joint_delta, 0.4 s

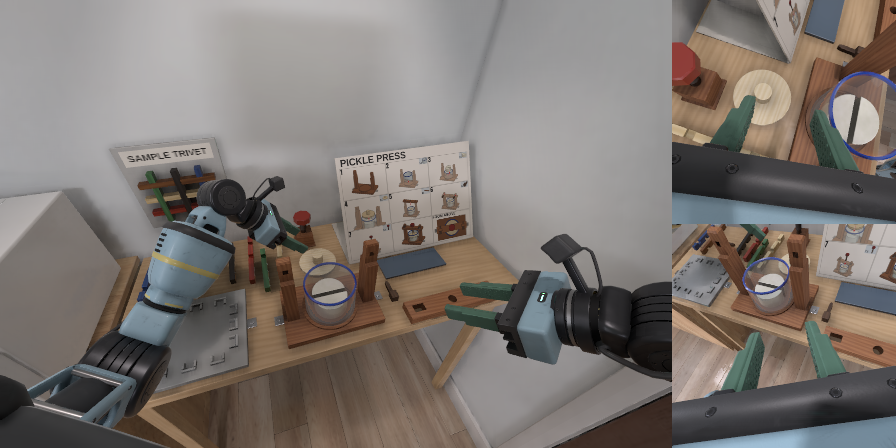R joints 79 62 -65 133 -111 43 10, 438 -117 238, 42 70 -58, 87 -50 2, 44. L joints 56 20 -10 88 54 -89 142, 608 215 144, 38 -54 -75, -82 -57 -1, 58. Torso joints 464. Base. Camera 160 19 592, 75 17 -64, 22 -98 0

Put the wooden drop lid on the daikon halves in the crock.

R500500500500500499500500 L587454448261485557364500 B500500500
